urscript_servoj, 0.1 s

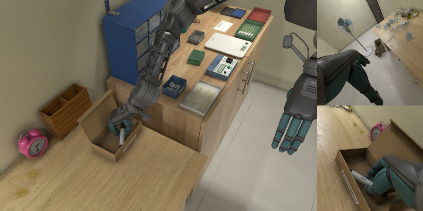R joints 8 56 -32 82 16 -59 88, 478 -550 -3, 0 0 -100, 54 -84 0, 13, tips 15 32 124, 24 60 125, 6 60 125, -10 42 58. L joints 79 18 -84 114 44 -98 90, 457 -47 315, 0 0 -100, -100 0 0, 96, tips 15 12 123, 21 -106 124, 4 -106 125, -13 -107 122. Torso joints 441. Base. Camera 934 -108 786, -60 -36 -72, -51 86 -1
servoj([0.1417, 0.9792, -0.5645, 1.4384, 0.2752, -1.0378, 1.5379]) # right
rq_move(222) # right
set_thumb([0.015, 0.032, 0.124]) # right
set_index([0.024, 0.060, 0.125]) # right
set_middle([0.006, 0.060, 0.125]) # right
set_ring([-0.010, 0.042, 0.058]) # right
servoj([1.3799, 0.3124, -1.4722, 1.9881, 0.7708, -1.7106, 1.5753]) # left
rq_move(0) # left
set_thumb([0.015, 0.012, 0.123]) # left
set_index([0.021, -0.106, 0.124]) # left
set_middle([0.004, -0.106, 0.125]) # left
set_ring([-0.013, -0.107, 0.122]) # left
set_torso([0.441])
set_base([0.000, 0.000, 0.0000])

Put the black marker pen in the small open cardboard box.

servoj([0.1455, 0.9628, -0.5690, 1.4140, 0.2599, -1.0226, 1.5398]) # right
rq_move(255) # right
set_thumb([0.016, 0.042, 0.121]) # right
set_index([0.022, 0.053, 0.123]) # right
set_middle([0.006, 0.055, 0.123]) # right
set_ring([-0.010, 0.043, 0.056]) # right
set_base([0.000, 0.000, -0.0001])
